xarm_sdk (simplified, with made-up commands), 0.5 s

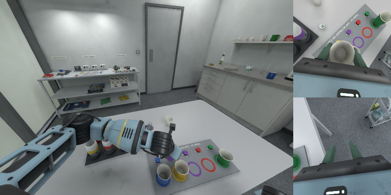R 399 -440 58, 19 -54 -82, -94 -35 1, 44. L 507 -30 163, 51 -29 -81, -50 -87 -1, 62. Base. Camera 172 23 647, 84 22 -49, 25 -97 0
right.set_servo_cartesian([398.8, -439.8, 58.2, 179.3, -34.9, -69.3])
right.set_gripper_position(343)
left.set_servo_cartesian([507.1, -30.1, 163.1, -179.5, -35.6, -30.3])
left.set_gripper_position(480)
base.move(0.0, 0.0, 0.0)

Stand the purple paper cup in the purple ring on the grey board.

right.set_servo_cartesian([398.6, -440.1, 58.1, 179.3, -34.9, -69.3])
left.set_servo_cartesian([506.9, -30.3, 163.1, -179.5, -35.6, -30.3])
left.set_gripper_position(476)
base.move(12.5, -78.8, -0.1)
